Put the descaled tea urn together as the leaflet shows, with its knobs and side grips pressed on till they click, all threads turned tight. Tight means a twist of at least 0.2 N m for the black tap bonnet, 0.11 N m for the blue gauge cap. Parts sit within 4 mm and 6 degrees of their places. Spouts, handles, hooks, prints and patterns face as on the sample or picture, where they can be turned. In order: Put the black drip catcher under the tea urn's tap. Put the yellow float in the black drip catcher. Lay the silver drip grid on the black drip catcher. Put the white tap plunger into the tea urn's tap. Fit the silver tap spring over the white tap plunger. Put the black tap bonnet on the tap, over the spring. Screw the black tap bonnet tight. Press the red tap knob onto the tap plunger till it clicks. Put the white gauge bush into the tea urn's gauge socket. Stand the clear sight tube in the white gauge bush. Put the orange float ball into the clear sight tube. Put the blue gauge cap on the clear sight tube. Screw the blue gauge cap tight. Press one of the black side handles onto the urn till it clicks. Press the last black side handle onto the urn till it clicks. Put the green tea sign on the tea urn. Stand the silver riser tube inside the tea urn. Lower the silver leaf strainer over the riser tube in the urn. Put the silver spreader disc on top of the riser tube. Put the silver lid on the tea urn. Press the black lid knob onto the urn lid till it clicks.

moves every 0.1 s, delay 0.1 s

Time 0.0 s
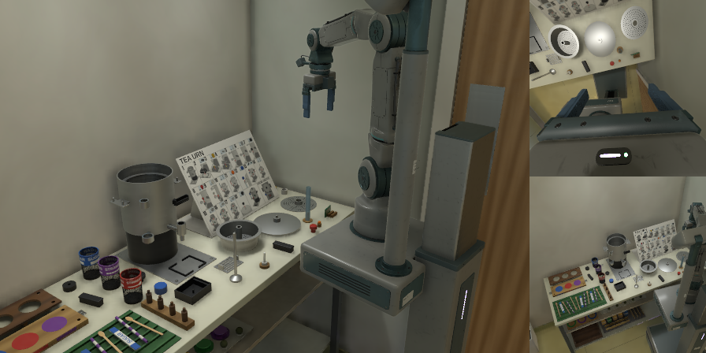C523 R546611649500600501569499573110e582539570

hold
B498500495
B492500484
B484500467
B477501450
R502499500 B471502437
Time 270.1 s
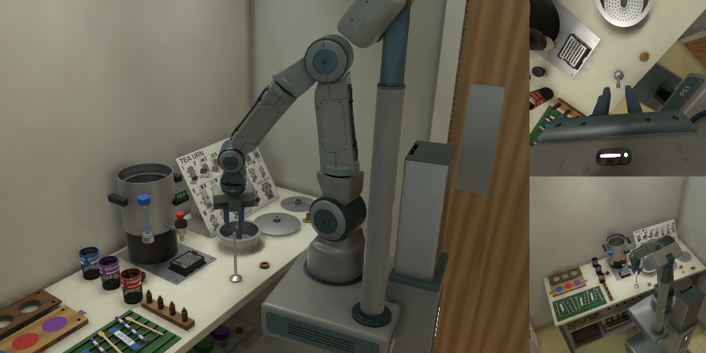C523 R481671564496598517599501517026e541550536

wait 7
R499500501
hold
hold
hold
R501508501
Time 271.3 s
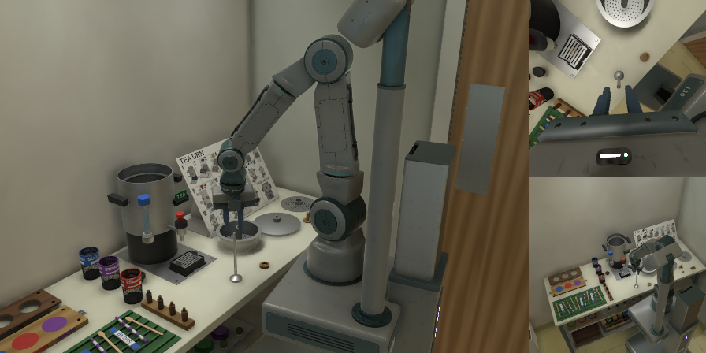C523 R481671565496598517599501517026e541550536

R501517502
R500522503
R499520503
R500514502
R501509502
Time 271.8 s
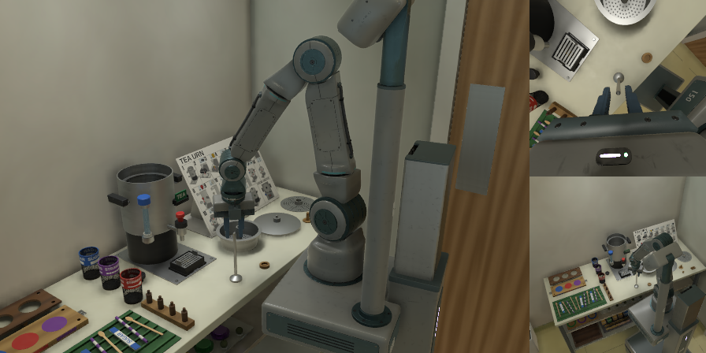C523 R481680566496598517599501517026e532551542

hold
R500501500
hold
R499500500500500500480
hold
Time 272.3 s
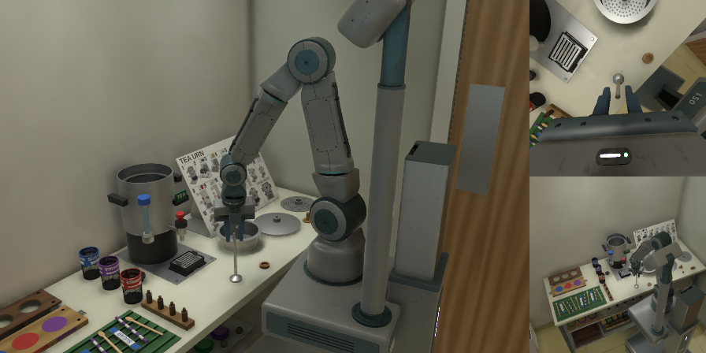C523 R481681566496598517599501517026e532552543

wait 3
R500500500500500500497
hold
hold
R499490501
R497479502500499500500
R493467505500496500500
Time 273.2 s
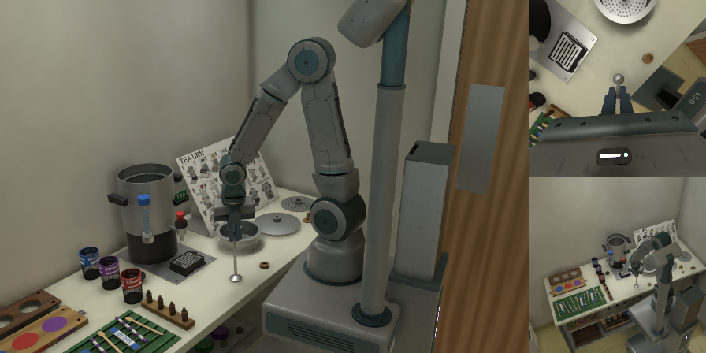C523 R480680566496598517599501517007e532551542

R487460508500493500500
R481454511500491500500
R479451512500490500500
R477449514500489500500
R476450515500488500500
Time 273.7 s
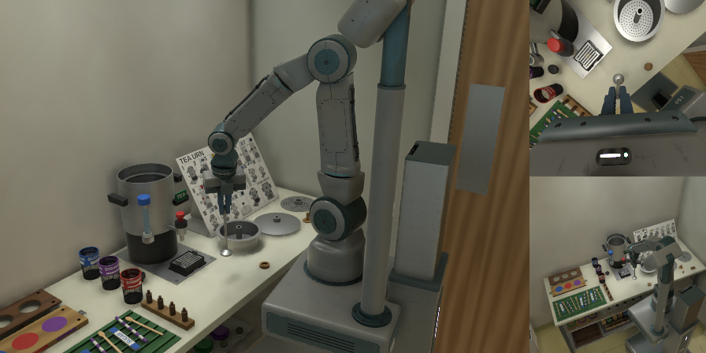C523 R472656571494598517595500531007e544550534

R475450515500488500500
R475451515500489500500
R474451515500489500500
R473453516500489500500
R471454518501488500500
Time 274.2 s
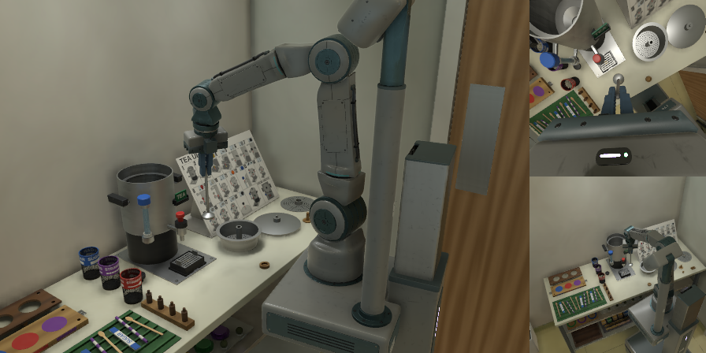C523 R459630578491598515586500550007e541550537

R468457520501488500500
R465461521500489500500
R462466523500489500500
R458474525500489501500
R454482527500489501500
